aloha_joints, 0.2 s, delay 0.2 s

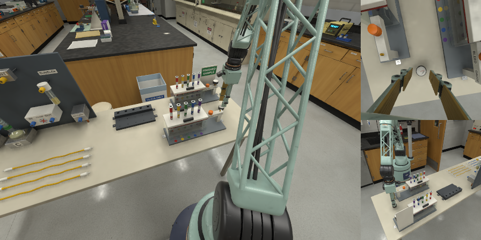R joints 41 36 108 0 38 77, 574 -477 91, -1 2 -100, 87 -49 -2, 62. Torso joints 11. Base. Camera 51 170 682, 61 -35 -71, -50 -87 0
[0.722, 0.622, 1.884, 0.008, 0.655, 1.349, 0.35, 0.011, 0.000, 0.000, 0.000]

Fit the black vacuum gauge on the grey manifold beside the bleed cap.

[0.720, 0.637, 1.905, -0.001, 0.602, 1.357, 0.35, 0.011, 0.000, 0.000, 0.000]
